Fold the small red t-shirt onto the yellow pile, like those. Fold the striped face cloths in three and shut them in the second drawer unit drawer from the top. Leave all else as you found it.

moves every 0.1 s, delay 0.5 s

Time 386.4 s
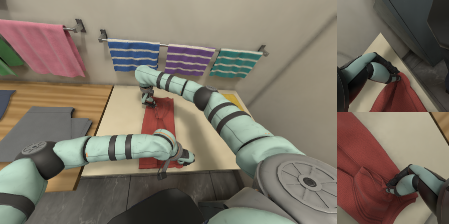C551 R494624356567574504426567496000t512533605i518541605m503539605e544569320 L531625280501600500400501494000t513469606i520459605m504460606e436578267 E474539

hold
Lt500488495i498505498m499499499
L500499498500500501500t500507499i499487501m499487500
Lt499523499i499472501m499470500
Lt500526499i500474500m500474500
L499498499i498481498m501485499
Lt500508500i499492499m501492499
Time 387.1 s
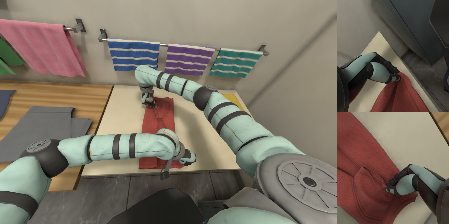C551 R494624356567574504426567496000t512533605i518541605m503539605e544569320 L531625280500600500400500494000t513469606i520459605m504460606e436578267 E474539

Lt500502500
hold
hold
hold
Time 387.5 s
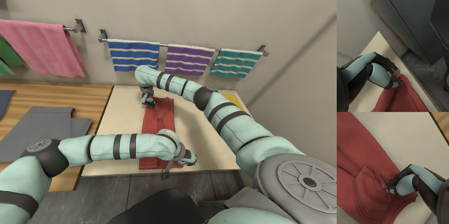C551 R494624356567574504426567496000t512533605i518541605m503539605e544569320 L531625280500600500400500494043t513489605i519434606m503434606e436578268 E474539

hold
hold
L502498499
L503496499
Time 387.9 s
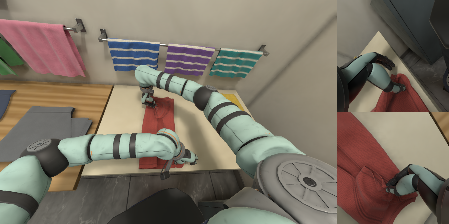C551 R494624356567574504426567496000t512533605i518541605m503539605e544569320 L531625280500600500400500494052t513493605i518428606m504428605e436578268 E474539

L504493499
L505491499
L505491500
L504490501
L502490502
L502490502
L501490502
